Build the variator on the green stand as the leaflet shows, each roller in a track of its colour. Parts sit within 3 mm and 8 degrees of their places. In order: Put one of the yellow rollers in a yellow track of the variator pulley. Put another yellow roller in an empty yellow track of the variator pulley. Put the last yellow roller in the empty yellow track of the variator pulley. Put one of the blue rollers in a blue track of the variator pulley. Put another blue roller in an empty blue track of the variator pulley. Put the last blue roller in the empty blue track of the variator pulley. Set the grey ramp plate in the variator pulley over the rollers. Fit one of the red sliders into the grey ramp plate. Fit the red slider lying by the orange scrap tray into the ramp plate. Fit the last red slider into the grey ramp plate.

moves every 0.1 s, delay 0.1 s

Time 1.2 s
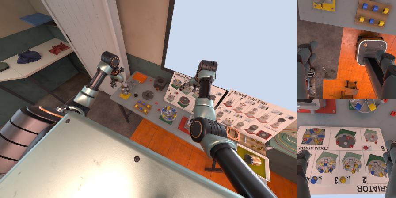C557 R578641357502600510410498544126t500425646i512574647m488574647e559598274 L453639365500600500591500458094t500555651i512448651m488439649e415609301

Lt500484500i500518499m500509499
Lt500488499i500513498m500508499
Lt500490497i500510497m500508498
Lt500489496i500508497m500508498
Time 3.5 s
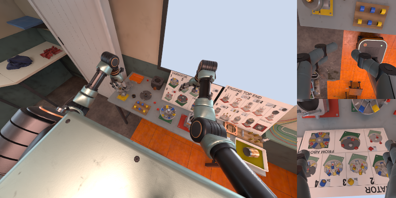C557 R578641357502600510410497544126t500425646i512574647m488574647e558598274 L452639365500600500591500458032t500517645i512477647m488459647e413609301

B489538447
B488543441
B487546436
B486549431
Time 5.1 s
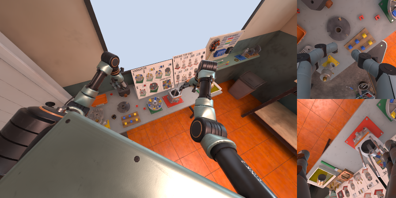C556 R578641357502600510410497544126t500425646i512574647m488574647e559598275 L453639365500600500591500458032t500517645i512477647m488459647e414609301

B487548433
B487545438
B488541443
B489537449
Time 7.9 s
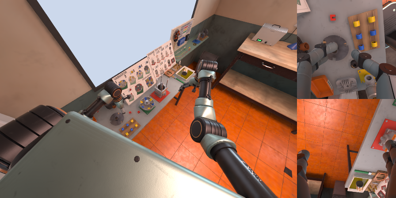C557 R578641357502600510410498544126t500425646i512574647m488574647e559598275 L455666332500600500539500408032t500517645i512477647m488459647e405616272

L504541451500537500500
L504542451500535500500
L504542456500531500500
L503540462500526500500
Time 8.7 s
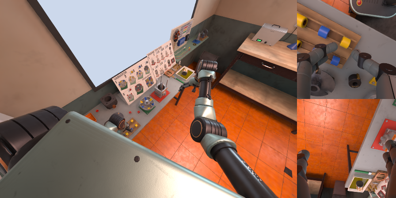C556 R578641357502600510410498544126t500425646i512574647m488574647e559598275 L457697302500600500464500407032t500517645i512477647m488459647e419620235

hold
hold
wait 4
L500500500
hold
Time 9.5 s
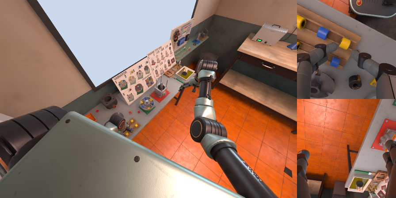C557 R578641357502600510410498544126t500425646i512574647m488574647e559598275 L457698302500600500464500407032t500517645i512477647m488459647e420620234

L500499499
hold
L500504498
L499512499500501500500
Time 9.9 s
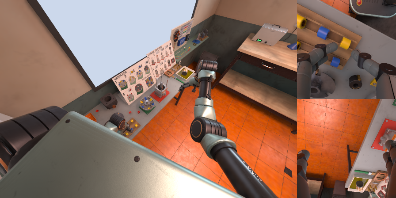C557 R578641357502600510410498544126t500425646i512574647m488574647e559598275 L457698302500600500464500407032t500517645i512477647m488459647e420620234

L499516500
L499514500
L500509500
hold
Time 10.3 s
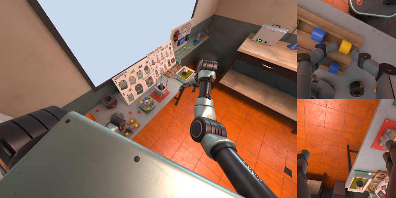C557 R578641357502600510410498544126t500425646i512574647m488574647e559598275 L457704302500600500463500407032t500517645i512477647m488459647e421621235

L501500499
hold
hold
Lt500499500i500509499
hold
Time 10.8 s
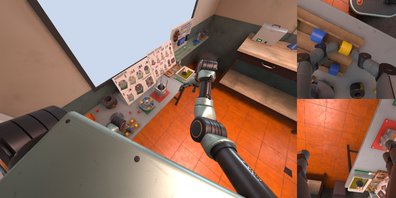C557 R578641357502600510410498544126t500425646i512574647m488574647e559598275 L457705302500600500463500407032t500517645i512477647m488459647e422622235

Li500507500
hold
L500499499
Lt500499500i500502499
Lt500498500i500503499
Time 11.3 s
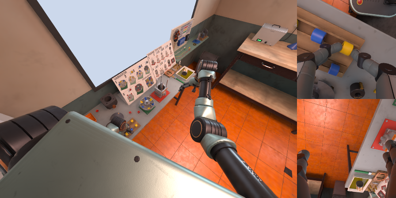C557 R578641357502600510410498544126t500425646i512574647m488574647e559598275 L457705303500600500463500407028t500516645i512485647m488459647e422622235

Li500504499
Lt500497500
hold
Lt500497500
Lt500497499i500503498
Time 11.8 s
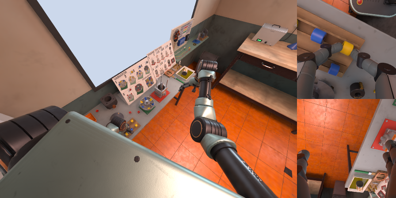C557 R578641357502600510410498544126t500425646i512574647m488574647e559598275 L457705303500600500463500407026t500515646i512485647m488459647e422622235

L500497500
L502488502501499500500
L504477507501498500500
L510470520500495501500
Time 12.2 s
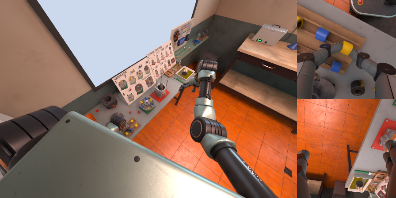C557 R578641357502600510410498544126t500425646i512574647m488574647e559598275 L457701303500600500464501407026t500515646i512485646m488459647e421621235

L517469535500492501500
L523471544500490500500
L524475547500489500500
L525478549500488500500
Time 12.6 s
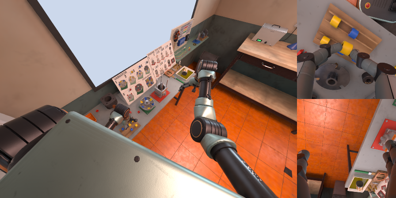C557 R578641357502600510410498544126t500425646i512574647m488574647e559598275 L465689319500600501476501403026t500515646i512485646m488459647e426626246

L524480549500487500500
L524481548500487500500
L524481549500487500500
L525483549501488500500
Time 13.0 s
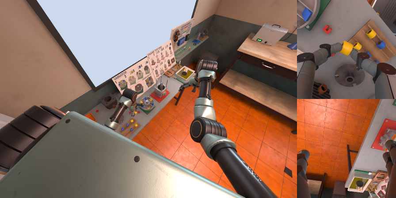C557 R578641357502600510410498544126t500425646i512574647m488574647e559598275 L475681341499600500495500400026t500515646i512485646m488459647e439630267

L525485550501489500500
L524489549501490500500
L523493545501491500500
L517502533501493500500
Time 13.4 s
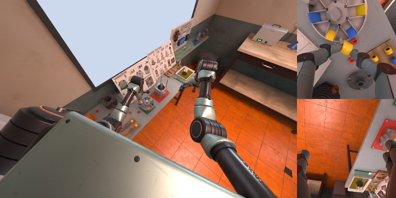C557 R578641357502600510410498544126t500425646i512574647m488574647e558598274 L486676363499600500511500401026t500515646i512485646m488459647e453626287

L510508519
L504507507501498500500
hold
hold
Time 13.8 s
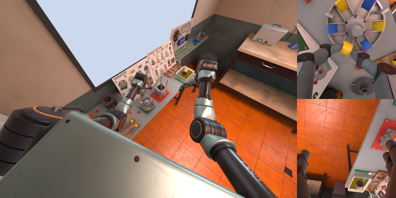C557 R578641356502600510410498544126t500425646i512574647m488574647e558598274 L490678370499600500517500401026t500515646i512485646m488459647e459621296

hold
L499509497499499500500
L498519495498498500500
L498522496497497500500
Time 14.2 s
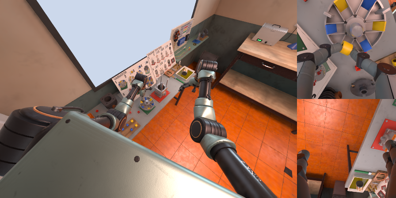C557 R578641357502600510410498544126t500425646i512574647m488574647e558598274 L489681370499600499518500402026t500515646i512485646m488459647e459621296

L499522497498497500500
L500516498
L501512498
L501505499500500500500
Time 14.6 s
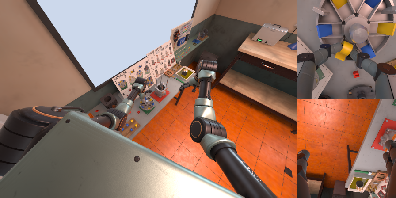C557 R578641357502600510410498544126t500425646i512574647m488574647e558598274 L489690369499600497521497402026t500515646i512485646m488459647e460621297

hold
hold
hold
Lt500506500i500490500
Lt500509500i500486500
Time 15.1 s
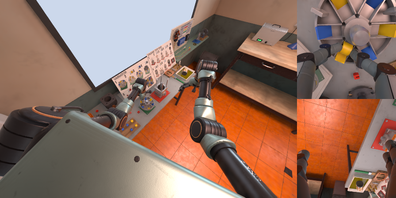C557 R578641357502600510410498544126t500425646i512574647m488574647e558598274 L489691369499600497521497402026t500515646i512485646m488459647e460620298

Lt500510499i500487499
Lt500501500i500495500
Lt500496500i500502501
Lt500494500i500504501
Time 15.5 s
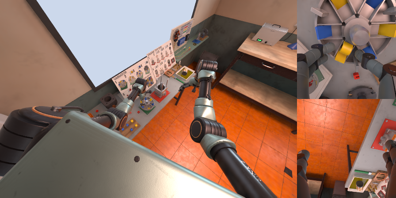C557 R578641357502600510410498544126t500425646i512574647m488574647e558598274 L489691369499600497521497402041t500523645i512472646m488459647e460620298

Li500504500
hold
hold
L500496498i500501500
L500493498
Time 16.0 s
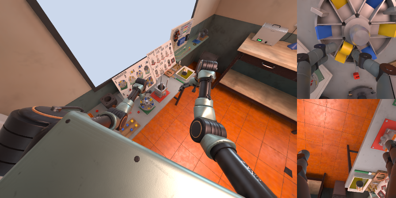C557 R578641357502600510410498544126t500425646i512574647m488574647e558598274 L489691369499600497521497402033t500518645i512477646m488459647e460620298

L500486498
L499479497
L496475493500502500500
L492474486500505500500
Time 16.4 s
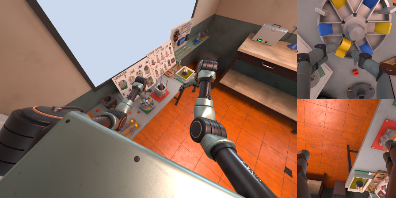C557 R578641357502600510410498544126t500425646i512574647m488574647e558598274 L489686369499600497521497402032t500518645i512477646m488459647e459621296

L484482472500509500500
L476492460501513500500
L471502453501517500500
L469508450501519499500
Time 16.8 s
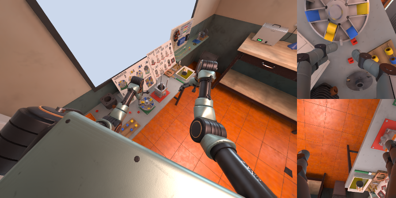C557 R578641357502600509410498544126t500425646i512574647m488574647e558598274 L482678358499600498508498400032t500518645i512477646m488459647e451626286

L469514451500520500500
L471520453500520500500
L476527460500518499500
L481531468501515499500
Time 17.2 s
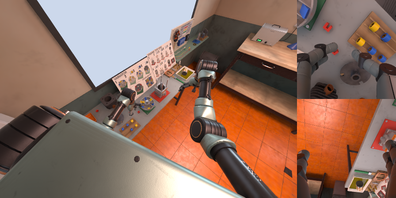C557 R578641357502600510410498544126t500425646i512574647m488574647e559598275 L470684338499600500479499402032t500518645i512477646m488459647e435629267

L489527481501509500500
L495523490500505500500
L499513497500503500500
L500503499500501500500
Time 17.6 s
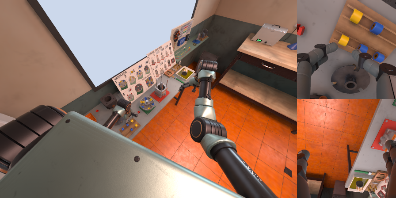C557 R578641357502600510410498544126t500425646i512574647m488574647e559598275 L464696329500600500464500407032t500518645i512477646m488459647e429628258

hold
hold
L501508500
L502517502500499500500
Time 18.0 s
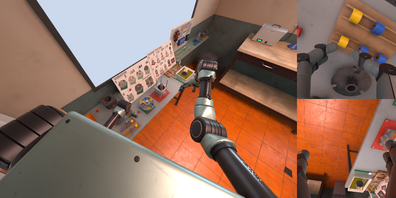C557 R578641357502600510410498544126t500425646i512574647m488574647e559598275 L464697329500600500463500407032t500518645i512477646m488459647e429628257

L503516502
L502511501
L501506500
hold
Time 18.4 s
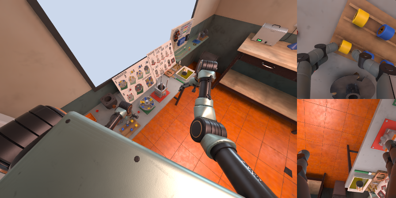C557 R578641357502600510410498544126t500425646i512574647m488574647e559598275 L464704330500600500464500407032t500518645i512477646m488459647e432629259

L500499499
hold
Lt500498500i500508500
hold
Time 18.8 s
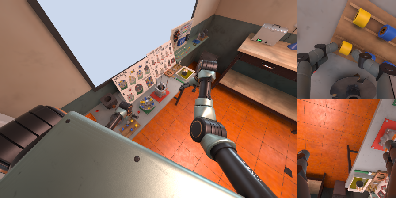C557 R578641357502600510410498544126t500425646i512574647m488574647e559598275 L464705330500600500464500407032t500518645i512477646m488459647e432629259

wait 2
Li500502500
Li500503500
Lt500499500i500504500
Li500504500
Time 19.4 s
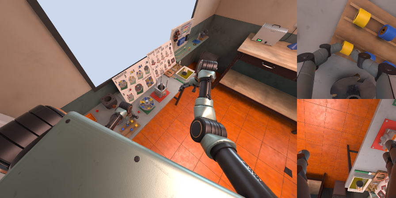C557 R578641357502600510410498544126t500425646i512574647m488574647e559598275 L464705330500600500464500407027t500516646i512485647m488459647e432629259

Lt500498500i500504500
Lt500497500i500504499
Li500503498
Lt500496499
Lt500496498i500502497
L500497499
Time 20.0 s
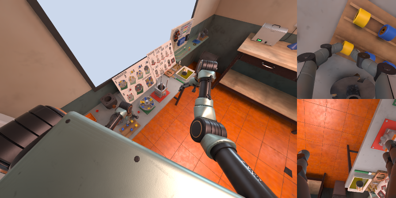C557 R578641357502600510410498544126t500425646i512574647m488574647e559598275 L464705330500600500464500407026t500515646i512485647m488459647e432629259

L501486500500503500500
L503472502500508500500
L509460508500516500500
L517454517500525500500
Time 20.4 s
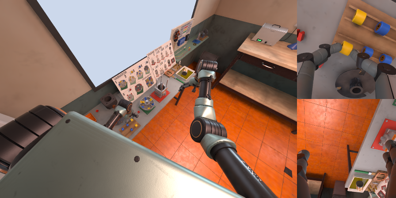C557 R578641357502600510410498544126t500425646i512574647m488574647e559598275 L465697331500600500455500410026t500514645i512484646m488459647e431629259

L525458526500532501500
L532464533500536501500
L535473536499536500500
L536478537500537500500
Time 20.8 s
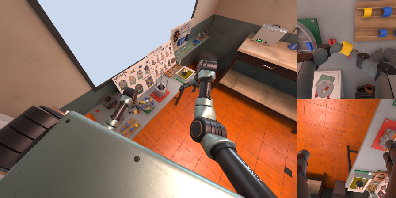C557 R578641357502600510410498544126t500425646i512574647m488574647e559598275 L477680343500600500419500441026t500514645i512484646m488459647e440630269

L536482538500538500500
L537486539500538500500
L538491540500536500500
L539497541501534500500
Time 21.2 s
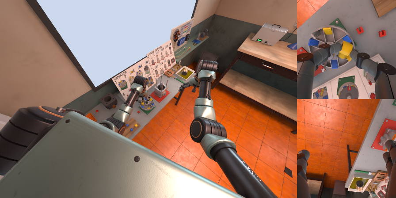C557 R578641357502600510410498544126t500425646i512574647m488574647e559598275 L492674360500600499400500493026t500514645i512484646m488459647e458626286

L533508535501529500500
L525518527501523500500
L514523514501514499500
L504523503501506499500
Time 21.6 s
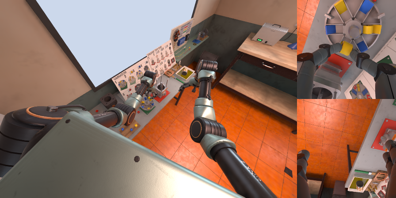C557 R578641357502600510410498544126t500425646i512574647m488574647e558598274 L505679375499600499405499532026t500514645i512484646m488459647e471615301

L499514498
L498504498
hold
hold
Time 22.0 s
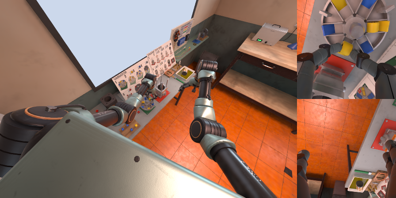C557 R578641357502600510410498544126t500425646i512574647m488574647e558598274 L506684375500600500406500535026t500514645i512484646m488459647e472614304

L500506500501499501500
L499512501
L499513500501499501500
L499511499
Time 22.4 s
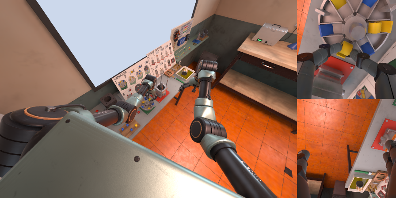C557 R578641357502600510410498544126t500425646i512574647m488574647e558598274 L506688376499600501406498534026t500514645i512484646m488459647e473613304

L500508498
L500505498
L500502499
hold
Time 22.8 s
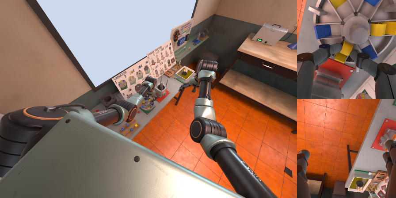C557 R578641357502600510410498544126t500425646i512574647m488574647e558598274 L506692376498600501406498533025t500514645i512485645m488459647e473612305

Lt500502501i500501503
Lt500504501i500502503
Lt500504501i500492502
Li500488499
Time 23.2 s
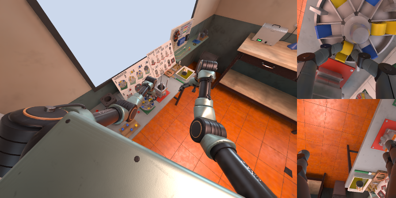C557 R578641357502600510410498544126t500425646i512574647m488574647e558598275 L506691376498600501406498533028t500517646i512486647m488459647e473612306

L499502499t500499500i500490498
Lt500498499i500490497
Lt500497499i500497499
Li500500501
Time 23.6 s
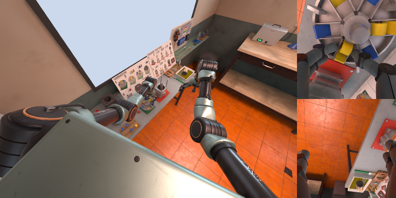C557 R578641357502600509410498544126t500425646i512574647m488574647e558598274 L506692376498600501406498533033t500517646i512475644m488459647e473612305

Lt500499500i500502502
hold
Li500502501
hold
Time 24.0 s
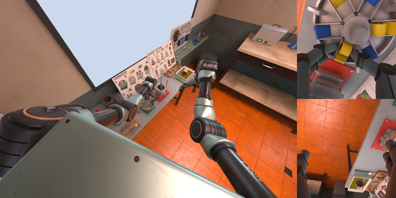C557 R578641357502600510410498544126t500425646i512574647m488574647e558598274 L506692376498600501406498533031t500515645i512476646m488459647e473612305

hold
L499496498
L499492498
L499483498
L498473498500499500500
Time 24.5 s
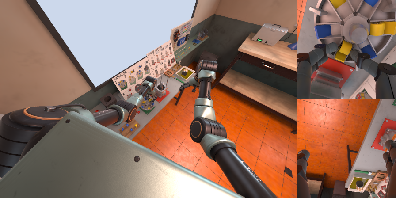C557 R578641357502600510410498544126t500425646i512574647m488574647e558598274 L505690376498600501406498533030t500515645i512477647m488459647e473612305

L495466491500493500500
L490465480500486500500
L482473466500479500500
L476483455500472500500
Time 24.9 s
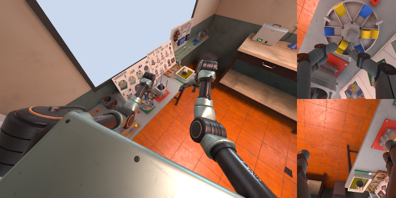C557 R578641356502600509410498544126t500425646i512574647m488574647e558598274 L502676370499600502402498519030t500515645i512477647m488459647e470618298

L472493448499467500500
L470500445499463499500
L470507446499461499500
L471511447499461500500
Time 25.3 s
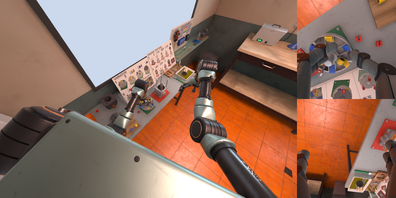C557 R578641357502600510410498544126t500425646i512574647m488574647e558598275 L490674348499600501405500469030t500515645i512477647m488459647e459628279

L472516448500461500500
L473522449500461500500
L476531455500465500500
L482537466500470499500
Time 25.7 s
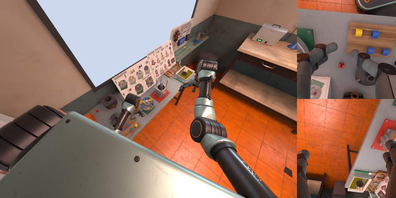C557 R578641357502600510410498544126t500425646i512574647m488574647e559598275 L478683326499600500438500422030t500515645i512477647m488459647e446631257

L489536479500478499500
L495529490500486500500
L498517496500493500500
L500505499500498500500
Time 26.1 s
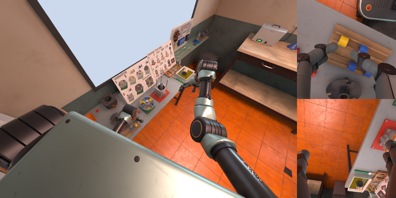C557 R578641357502600510410498544126t500425646i512574647m488574647e559598275 L474697319500600500463500407030t500515645i512477647m488459647e440629247

hold
hold
L501508500
L501516502
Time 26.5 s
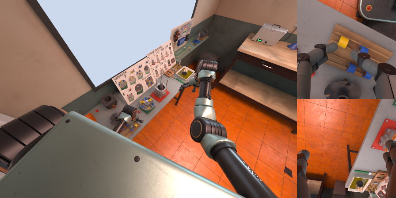C557 R578641357502600510410498544126t500425646i512574647m488574647e559598275 L474698319500600500464500407030t500515645i512477647m488459647e440629247

L501516503500501501500
L501512502
L501506500500500500500
L501501499
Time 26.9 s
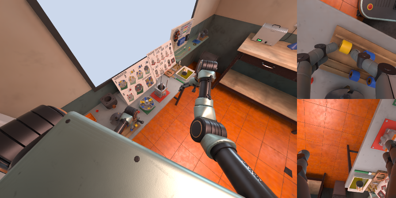C557 R578641357502600510410498544126t500425646i512574647m488574647e559598275 L474705320499600500463500407030t500515645i512477647m488459647e442630249

hold
hold
Li500508500
hold
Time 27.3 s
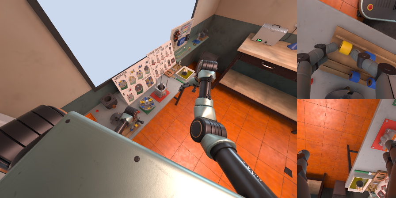C557 R578641357502600510410498544126t500425646i512574647m488574647e559598275 L474705320500600500463500407030t500515645i512477647m488459647e442630249

Li500507500
hold
Li500503500
Li500504499
Li500505499
